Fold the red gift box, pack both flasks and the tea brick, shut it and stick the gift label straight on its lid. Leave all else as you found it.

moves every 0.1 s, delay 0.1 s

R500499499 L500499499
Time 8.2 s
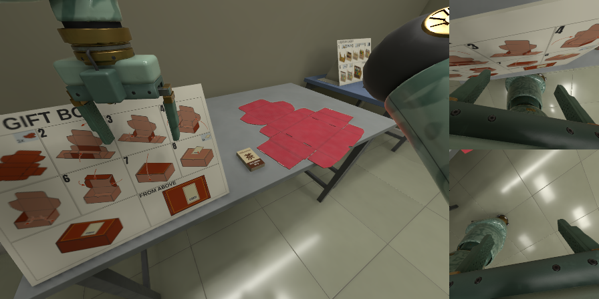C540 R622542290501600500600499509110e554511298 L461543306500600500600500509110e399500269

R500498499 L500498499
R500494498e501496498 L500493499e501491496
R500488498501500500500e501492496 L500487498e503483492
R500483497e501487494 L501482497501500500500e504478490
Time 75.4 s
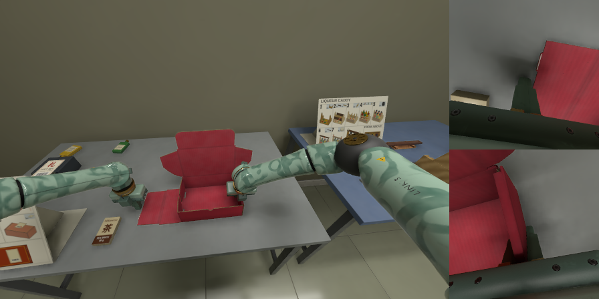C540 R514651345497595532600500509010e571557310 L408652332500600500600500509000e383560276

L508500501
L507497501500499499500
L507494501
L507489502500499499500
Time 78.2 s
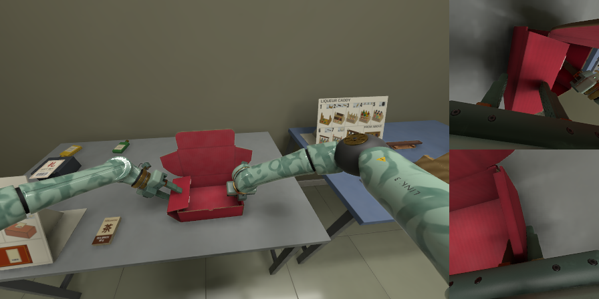C540 R514651345497595532600500509010e571557310 L451633336564576507576435508054e383565274

L517501504498500514500
L510501503499500509500
L503500502500500503500
hold
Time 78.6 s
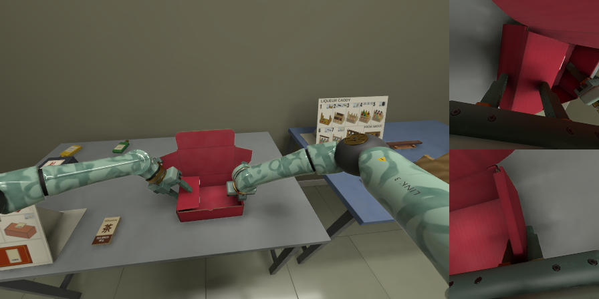C540 R514651345497595532600500509010e571557310 L459633337550586505586450509055e389560282

hold
hold
hold
L501505501498500514497
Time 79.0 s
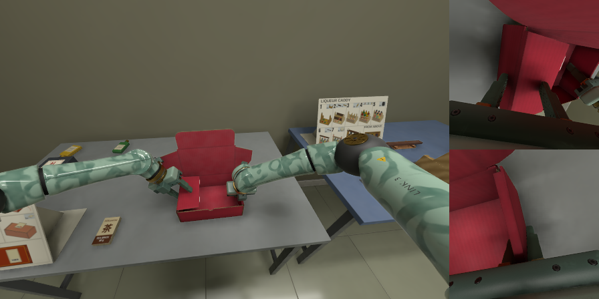C540 R514651345497595532600500509010e571557310 L459633337550586506586450509055e389559282

L501508501496500529500
L501509503498500533500
L499512504501500530492e545479527
L496517505506499521500
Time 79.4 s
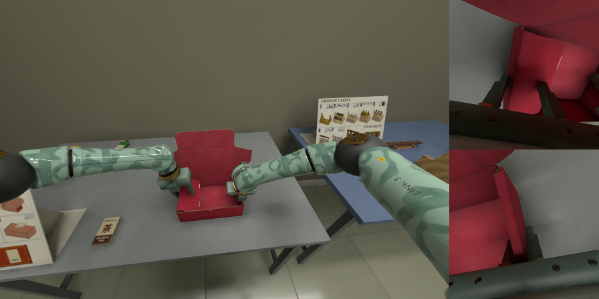C540 R514651345497595532600500509010e571557310 L459636338514599503598486511046e400552291

L498523506509500511492
L497524506511500505500
L498521505511500501494
L496514505511501500500
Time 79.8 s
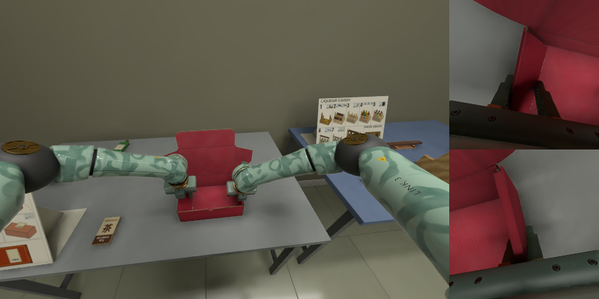C540 R514651345497595532600500509010e572557310 L457644340497598517599501511034e409550295

L495508505511501501490
L493504505509500501489
L494503504507500501490
L494502503504500501490
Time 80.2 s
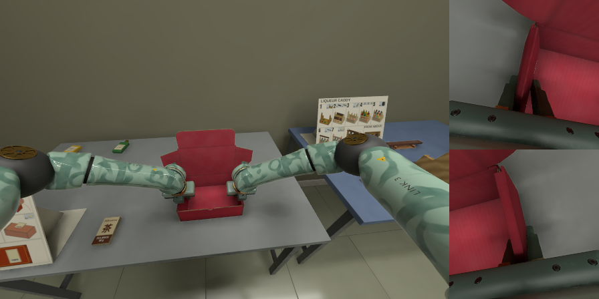C540 R514651345497595532600500509010e571556310 L456646341497595530599500511024e407552294

L496501502502500500490
L497502502500500500491
L498502502500500501492
L499503502500500501493
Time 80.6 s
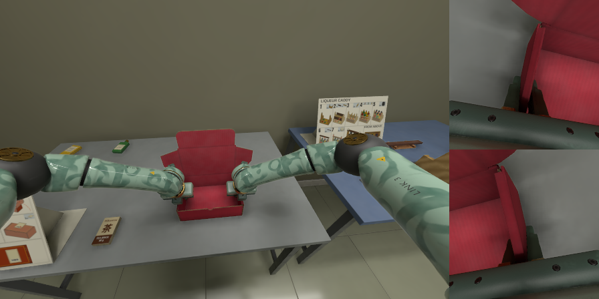C540 R514651345497595532600500509010e571556310 L454647341497594534599500510012e405553293

L499503502500500500494
L500504502500499500494
L500504502500499501495
L500504502500500501495
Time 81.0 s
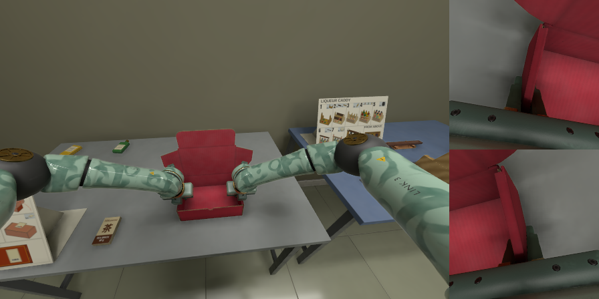C540 R514651345497595532600500509010e571557310 L454647341497594534599500511009e405553293

L500505502500500500495
L500506502
L500508502
L499510502
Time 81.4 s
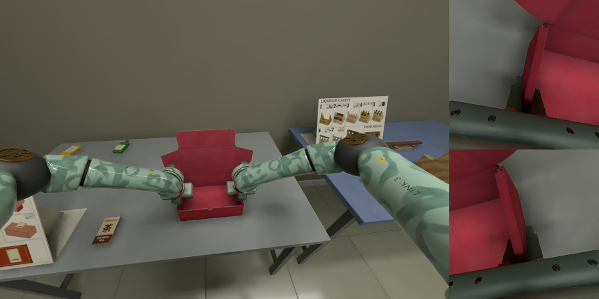C540 R514651346497595532600500509010e571557310 L454647341497594534599500510008e405553293

L499512502
L499514502
L499515502499500500509
L499517501
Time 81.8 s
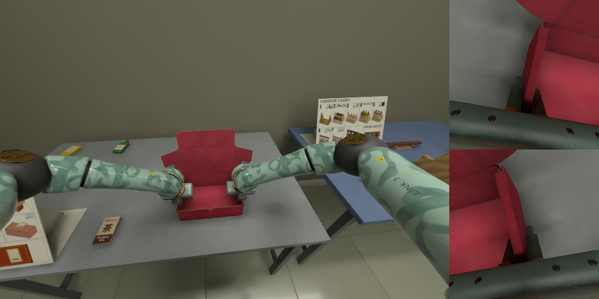C540 R514651346497595532600500509010e571557311 L454647342497594535599500510009e405554294

L498516501
L498515502
L498516503
L498516503502500501500
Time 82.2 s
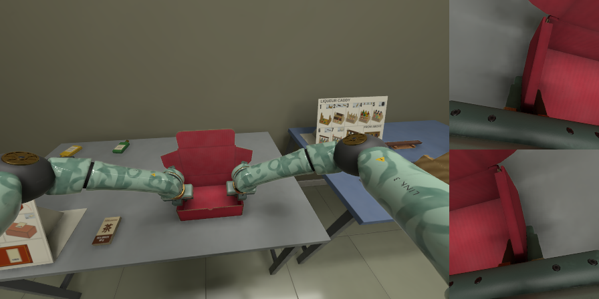C540 R514651346497595532600500509010e571557311 L454650341497595533599499511010e405555294

L498516503
Le500516497
L498515503
L498513503
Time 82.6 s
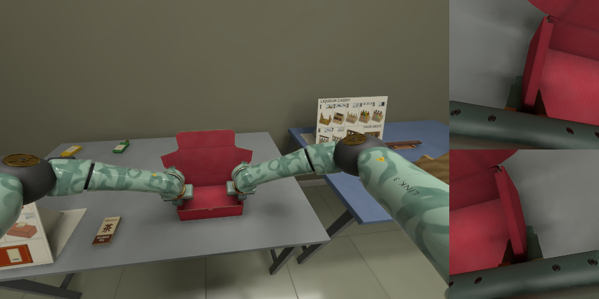C540 R514651346497595532600500509010e571557311 L454650341497595532599500511009e405556293

L498510503
hold
hold
R499504501502499500516 L500502503502500500516
